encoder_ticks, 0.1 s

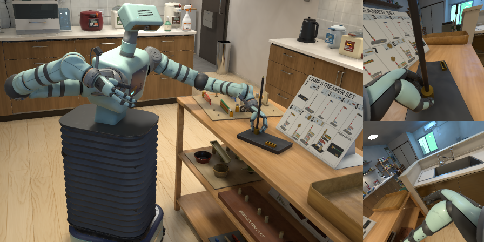R joints -65 53 100 131 128 -56 99, 296 -478 343, 72 57 -39, 53 -82 -21, 81, tips 13 -10 103, 18 89 104, 3 90 105. L joints 66 39 -40 73 83 -57 56, 678 87 37, -7 -58 -81, -100 9 2, 19, tips 13 -24 104, 20 -55 105, 6 -55 105. Torso joints 167. Base. Camera 748 -1523 732, -24 89 -39, 96 27 3
1308,2647,3187,3535,3500,1410,3176,81,13,-10,103,18,89,104,3,90,105,2798,2489,1589,2875,2991,1398,2683,19,13,-24,104,20,-55,105,6,-55,105,167,0,0,2048

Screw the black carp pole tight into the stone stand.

1308,2648,3189,3535,3501,1409,3177,81,13,-10,103,18,89,104,3,90,105,2868,2416,1645,2626,3298,1255,2256,4,13,-38,100,19,-46,102,5,-46,102,167,0,0,2048
